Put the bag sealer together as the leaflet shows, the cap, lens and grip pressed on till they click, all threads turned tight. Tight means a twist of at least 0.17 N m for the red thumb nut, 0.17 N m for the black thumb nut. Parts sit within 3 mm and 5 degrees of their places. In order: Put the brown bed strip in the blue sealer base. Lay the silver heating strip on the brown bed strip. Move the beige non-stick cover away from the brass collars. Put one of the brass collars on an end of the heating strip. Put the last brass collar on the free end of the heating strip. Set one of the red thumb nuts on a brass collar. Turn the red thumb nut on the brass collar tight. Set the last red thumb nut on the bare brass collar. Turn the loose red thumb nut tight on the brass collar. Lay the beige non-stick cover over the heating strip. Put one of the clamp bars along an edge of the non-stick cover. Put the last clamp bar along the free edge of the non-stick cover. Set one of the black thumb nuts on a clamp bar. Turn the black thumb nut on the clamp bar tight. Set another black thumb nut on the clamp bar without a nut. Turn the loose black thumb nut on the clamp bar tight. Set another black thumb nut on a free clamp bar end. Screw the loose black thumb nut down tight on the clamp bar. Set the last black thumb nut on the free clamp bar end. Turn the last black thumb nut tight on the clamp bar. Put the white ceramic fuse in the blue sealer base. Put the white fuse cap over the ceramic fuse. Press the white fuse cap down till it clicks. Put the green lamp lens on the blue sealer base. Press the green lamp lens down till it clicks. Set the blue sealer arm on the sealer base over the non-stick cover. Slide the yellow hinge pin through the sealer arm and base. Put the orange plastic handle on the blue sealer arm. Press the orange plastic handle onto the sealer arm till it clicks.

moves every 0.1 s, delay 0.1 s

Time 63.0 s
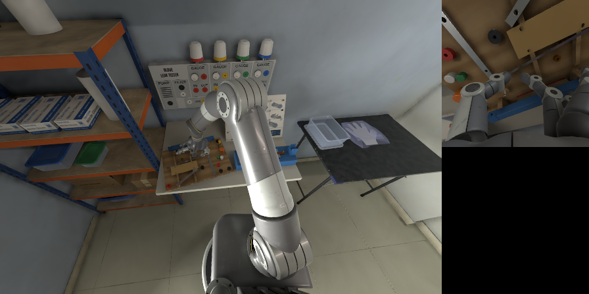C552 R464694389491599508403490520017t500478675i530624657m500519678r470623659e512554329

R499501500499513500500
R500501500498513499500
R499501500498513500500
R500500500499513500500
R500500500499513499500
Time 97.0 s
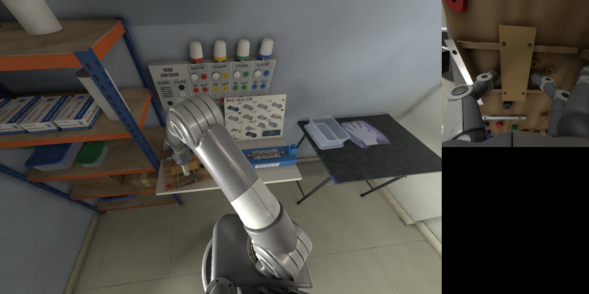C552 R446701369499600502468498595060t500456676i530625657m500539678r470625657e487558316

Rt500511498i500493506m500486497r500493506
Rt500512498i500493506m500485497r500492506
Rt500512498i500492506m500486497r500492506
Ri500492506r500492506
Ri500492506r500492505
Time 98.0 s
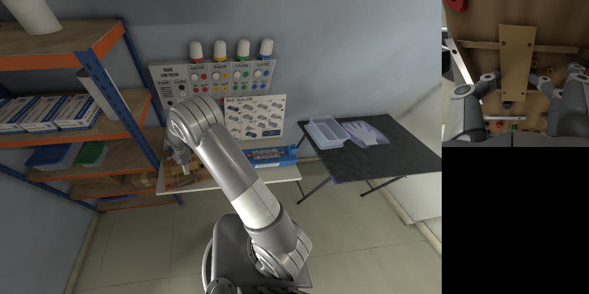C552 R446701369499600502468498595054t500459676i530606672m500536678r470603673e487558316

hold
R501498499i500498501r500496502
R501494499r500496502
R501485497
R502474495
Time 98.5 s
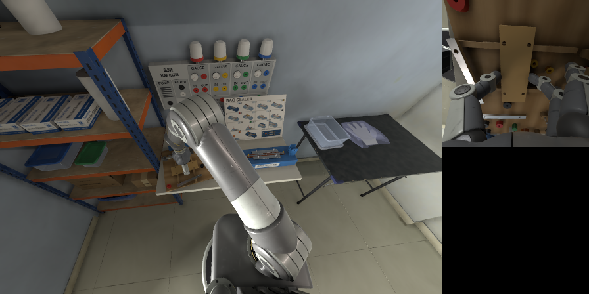C552 R447699369499600502468498595054t500459676i530603673m500536678r470596676e488555314

R504468490i500498501
R507468483
R508479478
R508497476
R507514479i500498501
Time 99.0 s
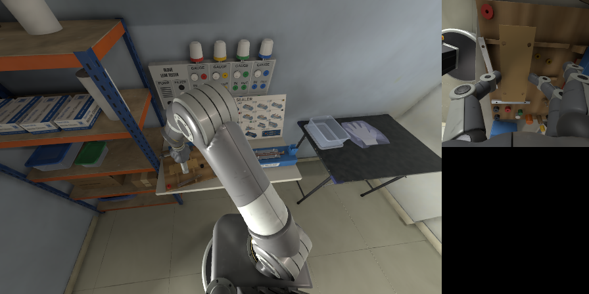C552 R449685361499600503468497595054t500459676i530601674m500537678r470595676e494544306

R506526483
R504528487
R502521492e490509504
R502512496e493505502
R501505499e498502501
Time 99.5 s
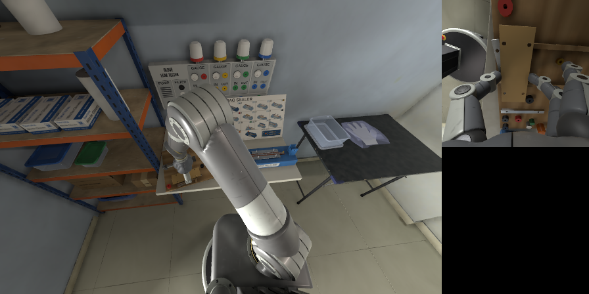C552 R452697353499600502468498595054t500459676i530599675m500536678r470595677e490548307

Re500501501
hold
hold
hold
R500501500500500501500
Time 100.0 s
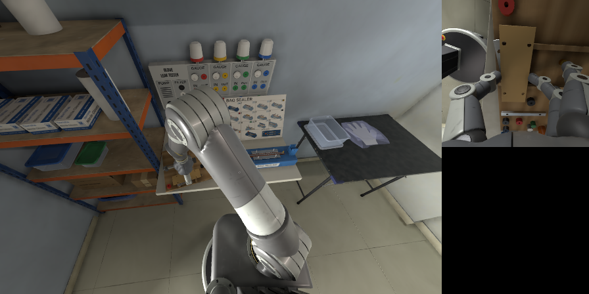C552 R452698353499600502468498595054t500460675i530599675m500536678r470595677e490549307

R500502500
R501505501500500502500
R500506501500500503500
R500505500
R501505500500500502500
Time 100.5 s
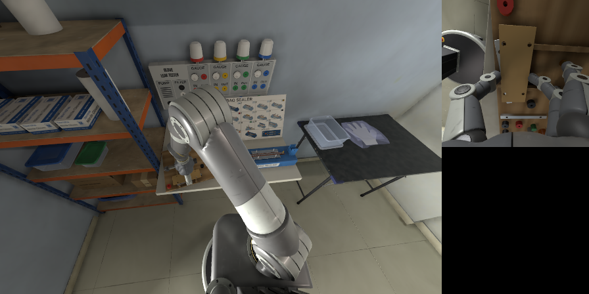C552 R452700353496600502468497595053t500460675i530599675m500536678r470595676e491549310

Rt500510498i500499500m500487497
Rt500506500m500496500
Rt500499501i500499500m500504502
Rt500496501i500499500m500507502r500502499
Rt500495501i500503498m500508501r500506497
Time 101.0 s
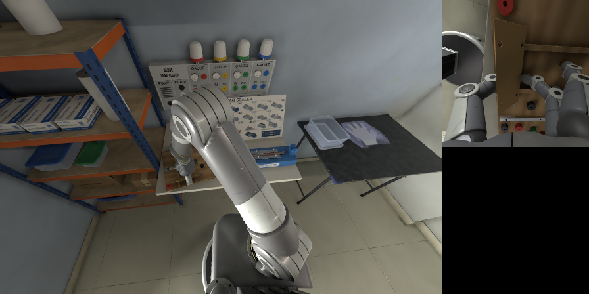C552 R452701353494600503467495594030t500470674i530598675m500524676r470596676e491549310

Rt500495502i500527482m500509502r500531479
Rt500495501m500508501r500532477
Rt500486501i500518487m500514501r500522483
Rt500482500i500507494m500514500r500505495
Rt500481500r500498501
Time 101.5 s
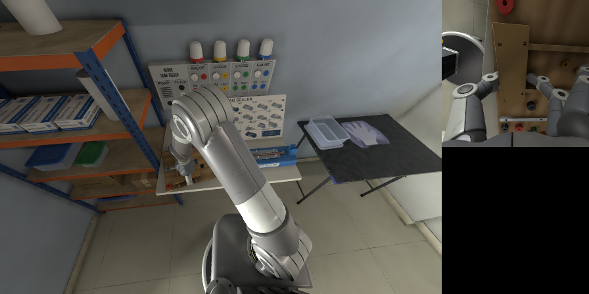C552 R452701353495600502468496595055t500461676i530623659m500539678r470627655e491549310

Rr500498502
Rt500498500
Rt500503500
hold
Rt500503500
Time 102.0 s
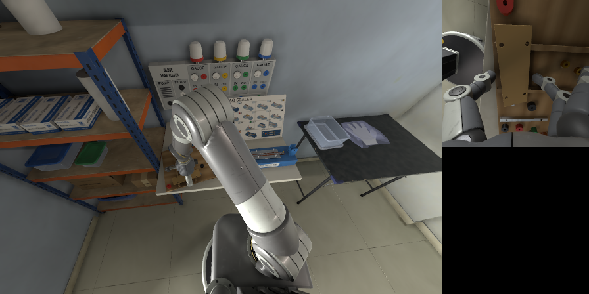C552 R452701353494600502468497595074t500449676i530625657m500546678r470625656e491549310

hold
hold
R500496500
R500491500
R499486501500496500500
R498483502500491500500t500504500m500496500
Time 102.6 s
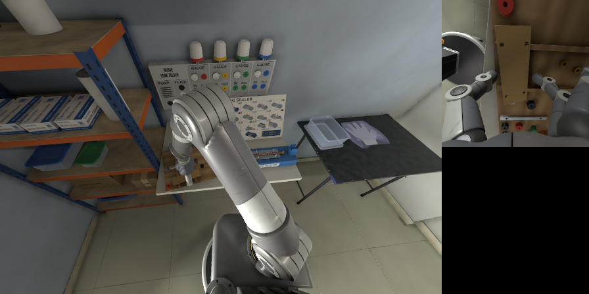C552 R452698353494600502467496594072t500450676i530625657m500546678r470625657e493547309

R497481504500484499500t500512500m500488500
R496480505500476499500t500512500
R495482506500469500500t500512500m500488500
R494484509500464500500t500512500m500488500
R494485509500462500500t500512500m500489500
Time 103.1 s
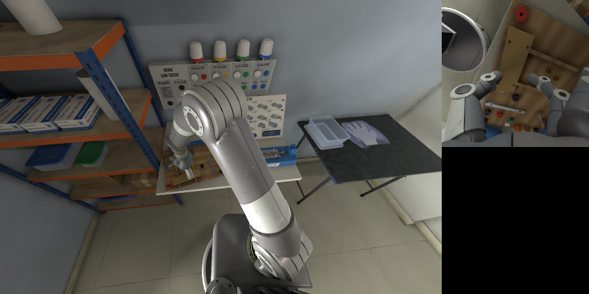C552 R450688356495600500429496571047t500463676i530625657m500533678r470625657e500544311

R493486508501462500500t500512500m500489500
R493487509501463500500t500512500m500489500
R492490510500463500500t500505500m500497500
R490494512500462501500t500504499i500498502m500495499r500499501
R489497513500462501500t500503500i500499500m500497500r500499500
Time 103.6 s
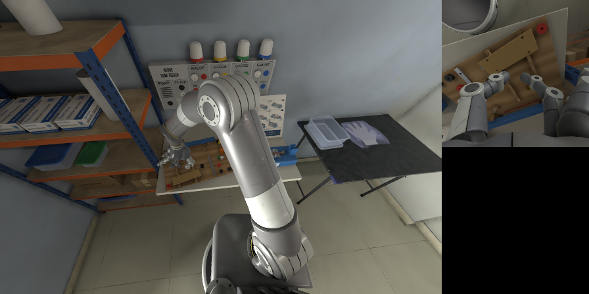C552 R445681361495600497400496504019t500477676i530625657m500520678r470625657e506546318

R489499514500462500500t500505500m500496500
R489501514501462501500r500501499
R490504513501462501500t500501499m500497499r500503497e499515515
R491507512500463501500t500505498i500502498m500492497r500502498e497517515
R491510510500463501500t500501500i500505495m500498500r500503497
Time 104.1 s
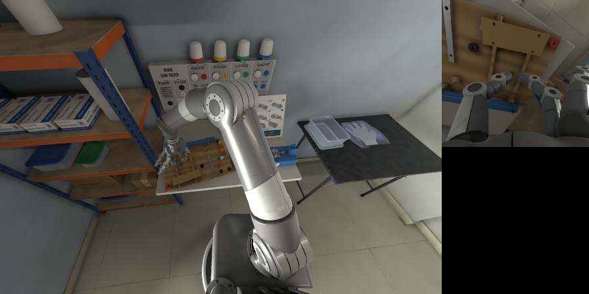C552 R439682368497600495424495435010t500482675i530619662m500515677r470621660e506555327

R492513510500462501500t500504499i500504497m500495498r500502498
R493514509500462501500t500507498i500499500m500492497r500499501
R493515508500463501500t500499501i500505495m500501501r500505495
R494514507500467501500m500506503r500505496
R495511506500472501500i500506495
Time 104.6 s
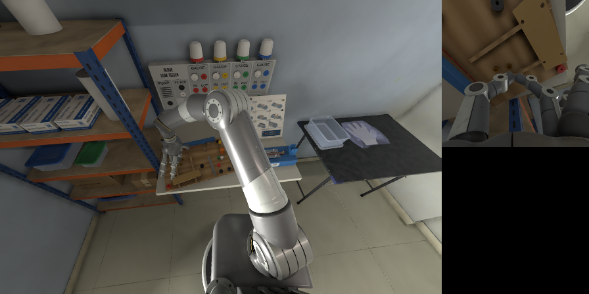C552 R435689374500600493487493401001t500486675i530621660m500509676r470619662e504566335

R496507504500480501500r500505496
R498505503500487501500r500505496
R499502501500494500500r500503497
hold
hold
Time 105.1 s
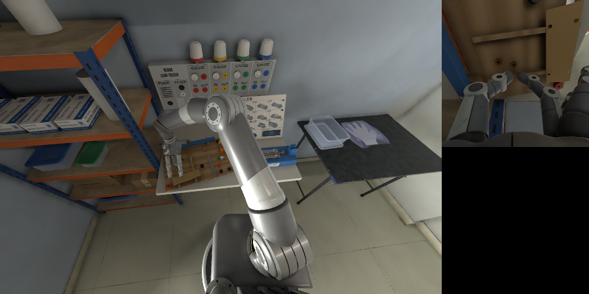C552 R434692375502600493515493401008t500483676i530625656m500515678r470623658e504570337

Rr500503497
R500501500
R500505500
R500510500500500501500
R501515500
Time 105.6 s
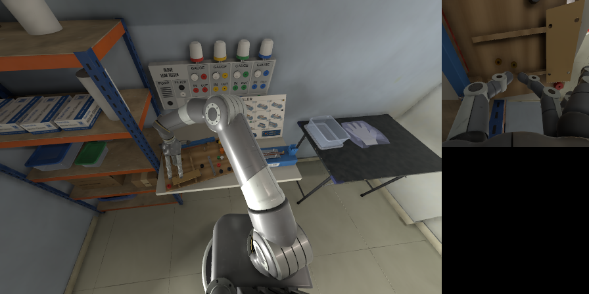C552 R434694375502600493514493401008t500483676i530625656m500515678r470622660e504571338

R501518499
R501514499
R501508500
R503504500
R505501501
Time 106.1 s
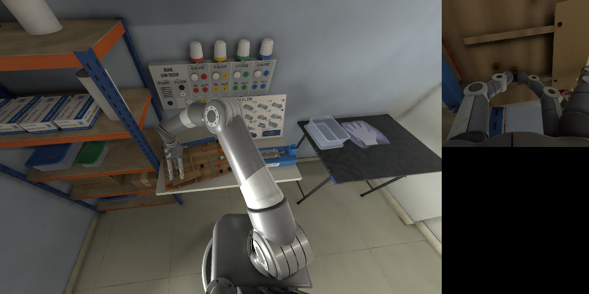C552 R434701375501600493514493401008t500483676i530625656m500515678r470622660e503574340

R506501501
R506501501
R505499501
R504495501
R501487500
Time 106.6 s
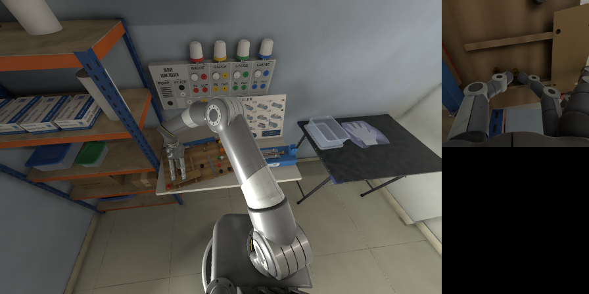C552 R437700376501600493515493401008t500483676i530625656m500515678r470622660e505573340

R499481499
R498482499
R499487500
R499493501
R500498500
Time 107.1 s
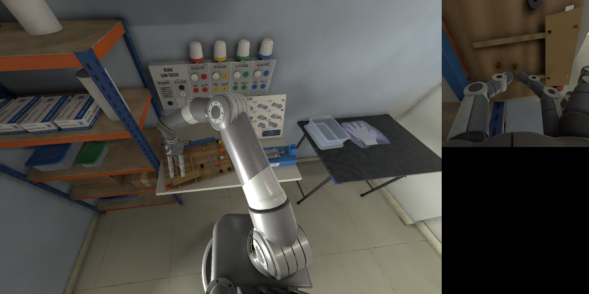C552 R436692376501600493514493401008t500483676i530625656m500515678r470622660e506568338

R500500499500499500500
hold
R500500500500501500500
R500503500500505500500
R499507500500510500500
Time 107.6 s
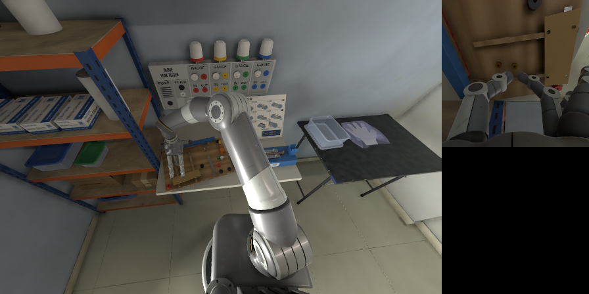C552 R436692376501600493513493401008t500483676i530625656m500515678r470622660e506569338

R498512500500515500500
R498514500500517500500
R500514500500512500500
R500512500501505500500
R502508499
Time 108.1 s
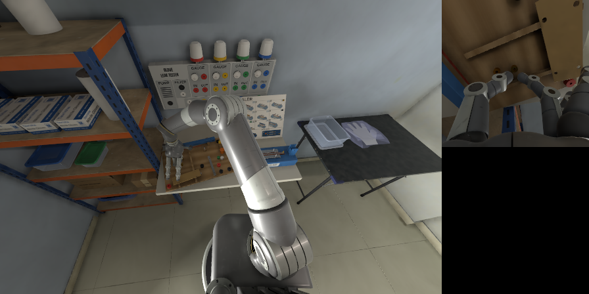C552 R435699376499600493489493401008t500483676i530625656m500515678r470622660e503572338

R503504499500500500500
R505501500
R507501500
R506500499
R505497499
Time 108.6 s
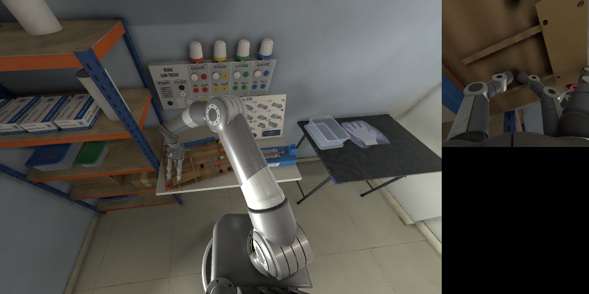C552 R438701375499600493489493401008t500483675i530625656m500515678r470622660e505571339

R502489500
R499481500
R498480500
R499485500
R499492501
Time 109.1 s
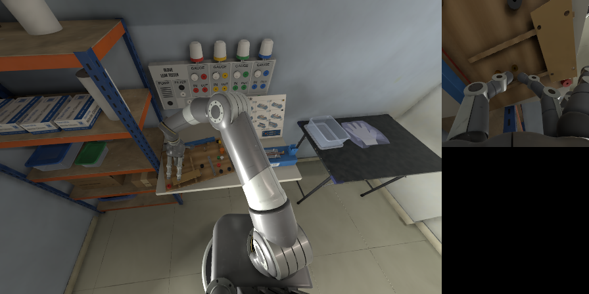C552 R438693375499600493489493401008t500483676i530625656m500515678r470622660e506566337

hold
hold
hold
R501493499
R501485499
